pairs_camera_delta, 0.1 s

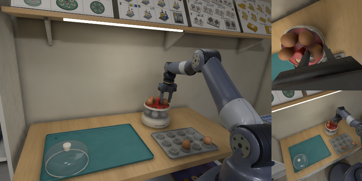R 194 69 1139, -9 93 36, 95 -3 33, 48. Base. Camera 540, 7 -95 -29

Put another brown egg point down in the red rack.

position x=+6 y=-17 z=-26 rotation rx=-0.1 ry=+0.5 rz=+0.1 grip=+7 | base forward=+0 left=+0 turn_left=+0.0
